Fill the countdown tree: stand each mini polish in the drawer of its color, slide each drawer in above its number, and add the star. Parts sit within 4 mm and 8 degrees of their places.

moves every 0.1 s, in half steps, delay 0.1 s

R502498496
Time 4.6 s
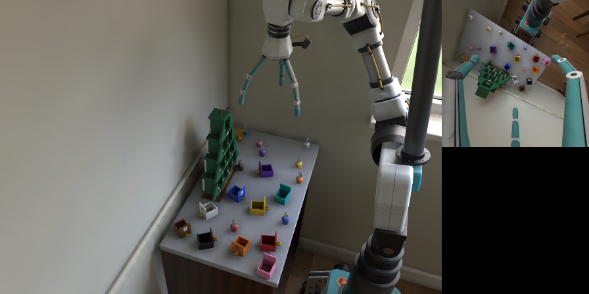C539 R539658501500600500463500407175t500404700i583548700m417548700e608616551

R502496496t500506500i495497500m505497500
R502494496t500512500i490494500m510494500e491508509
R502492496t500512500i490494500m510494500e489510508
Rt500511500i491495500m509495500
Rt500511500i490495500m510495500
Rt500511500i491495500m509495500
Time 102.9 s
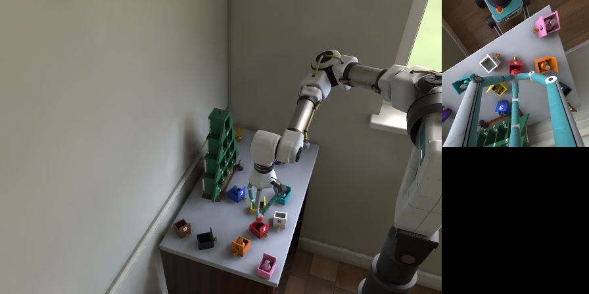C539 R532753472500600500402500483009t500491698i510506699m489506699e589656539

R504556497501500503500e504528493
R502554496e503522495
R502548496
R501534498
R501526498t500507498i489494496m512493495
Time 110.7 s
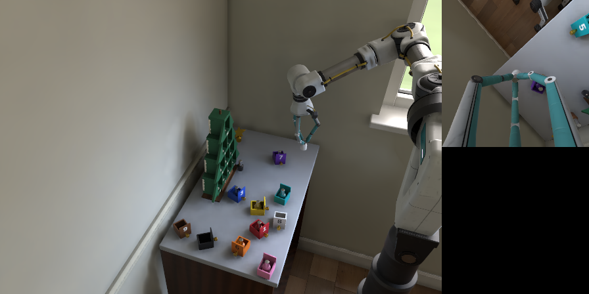C539 R580749555517598498402517512009t500489699i510505700m490505700e651639552

R452496370500532500500
R453498368500532500500
R453496368498532499500
R452496370497532501500
R452496370499530502500
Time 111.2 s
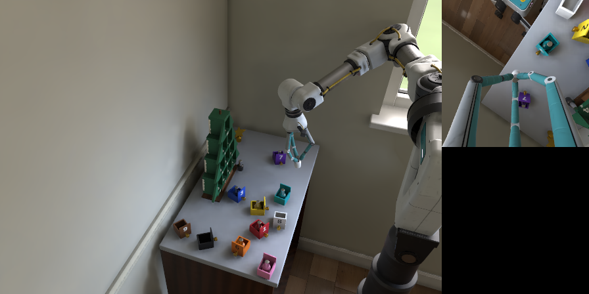C539 R570748531517598495407518532009t500489699i510505700m490505700e639641554

R452498370499530502500e428514498
R452496370500532500500i486494495m513493495e420512496
R452496370500532500500
R454496371500532500500
R456500372499530502500
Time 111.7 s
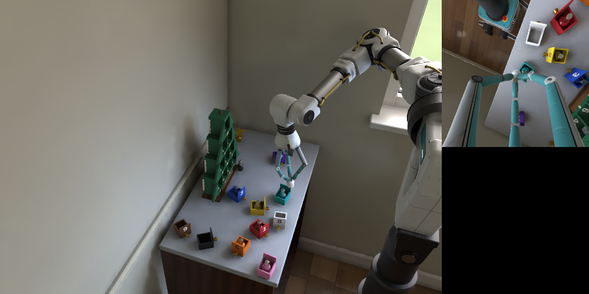C539 R560748505515598492416517551009t500489699i509505700m490505700e621644552

R456504374497530501500
R464512394497526501500
R474522422500518500500
R484524453500512500500
R494518477
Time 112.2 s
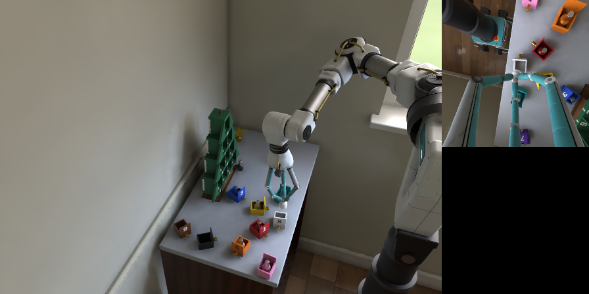C539 R552751483514598489426517565009t500489699i509505700m490505700e607651548

R499508490499502502500
Re504494502
hold
hold
hold
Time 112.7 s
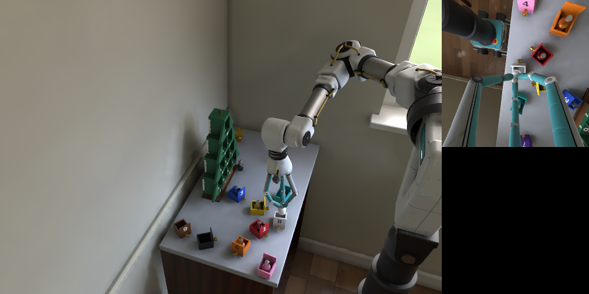C539 R551753482513598488427517566009t500489699i509505700m490505700e606651548

R501512498503500504500
R502526496503500506500
R505546496505500507500
R503556495
R502554496
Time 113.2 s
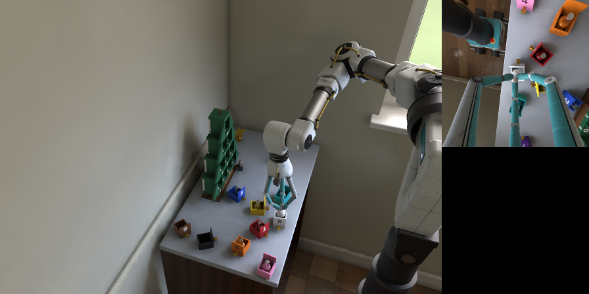C539 R551758482510599490427514567009t500489699i509505700m490505700e606654547

R501546498
R501534498
R502526496
R502516496t500507498i488493495m514494494
hold
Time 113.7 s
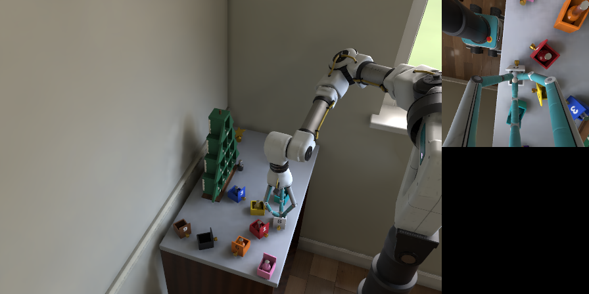C539 R551766482509599491427513567009t500489699i509505700m490505700e605658546

hold
R501498498
hold
hold
R501498498502498501500t500504499i493497498m507497498
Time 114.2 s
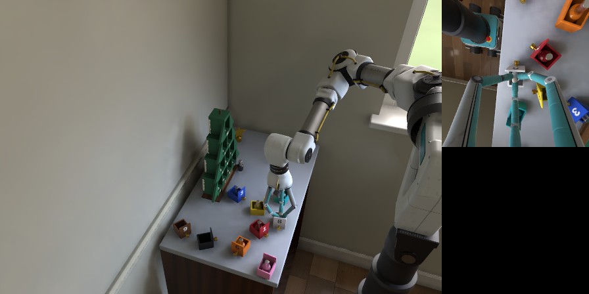C539 R551767482509599491427513567009t500489699i510505700m490505699e606659546

R501498498502496501500t500499500i500500501m500500501
Ri501500500m499500500
Rt500498500i501501500m499501500
Rt500498500i502501499m499501499
Rt500498500m498502500
Ri503502500m497502500
